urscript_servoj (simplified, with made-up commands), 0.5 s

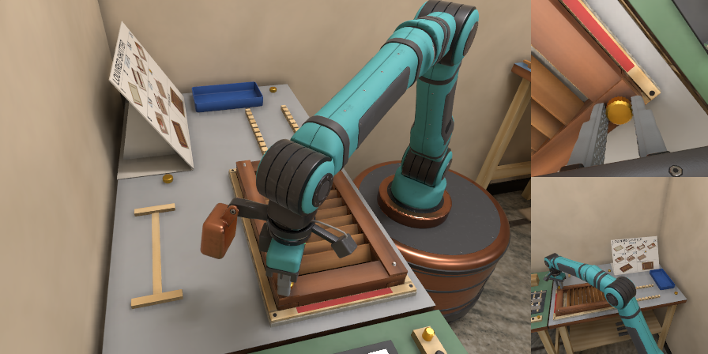R joints -43 26 75 0 79 67, 687 580 70, 0 0 -100, 40 91 0, 25. Camera 794 966 607, -13 -77 -62, -99 16 2
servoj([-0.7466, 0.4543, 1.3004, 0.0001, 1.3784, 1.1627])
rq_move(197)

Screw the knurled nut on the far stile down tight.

servoj([-0.7456, 0.4531, 1.3030, -0.0014, 1.3766, 2.3267])
rq_move(255)
